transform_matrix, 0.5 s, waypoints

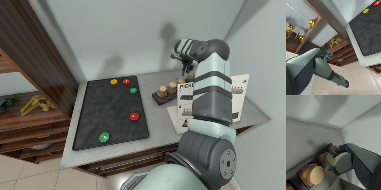R 418 -682 157, -6 6 -100, 1 -100 -6, 39, tips 12 14 105, 20 65 105, 5 65 105, -9 34 55. L 379 228 321, 0 0 -100, -100 0 0, 81, tips 13 10 103, 18 -89 104, 3 -89 105, -11 -90 102. Base. Head -39 49. Camera 114 -50 639, 51 -41 -75, -63 -78 0
right matrix: 0.998 0.006 -0.056 0.418 0.009 -0.998 0.056 -0.682 -0.056 -0.057 -0.997 0.157; gripper: 0.039; thumb: 0.012 0.014 0.105; index: 0.020 0.065 0.105; middle: 0.005 0.065 0.105; ring: -0.009 0.034 0.055
left matrix: -0.002 -1.000 0.001 0.379 -1.000 0.002 0.000 0.228 0.000 -0.001 -1.000 0.321; gripper: 0.081; thumb: 0.013 0.010 0.103; index: 0.018 -0.089 0.104; middle: 0.003 -0.089 0.105; ring: -0.011 -0.090 0.102
base: 0.000 0.000 0.000
head: -0.676 0.849

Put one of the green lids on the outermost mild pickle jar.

right matrix: 0.906 0.423 -0.032 0.526 0.423 -0.906 0.025 -0.514 -0.019 -0.036 -0.999 0.121; gripper: 0.068; thumb: 0.012 -0.001 0.105; index: 0.020 0.079 0.105; middle: 0.005 0.079 0.105; ring: -0.009 0.034 0.056
left matrix: -0.002 -1.000 0.000 0.379 -1.000 0.002 0.000 0.228 0.000 0.000 -1.000 0.321
head: -0.674 0.849
